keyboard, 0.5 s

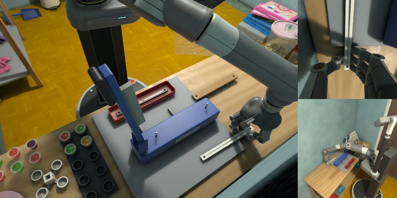R 358 656 348, -1 100 3, -48 -4 87, 12, tips 0 -18 175, 30 17 178, 0 17 178, -30 18 178. Base. Camera 686, 0 80 60, 100 0 0

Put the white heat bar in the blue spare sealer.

> r7 x12 thumb 0 -1 1 ring 0 1 1
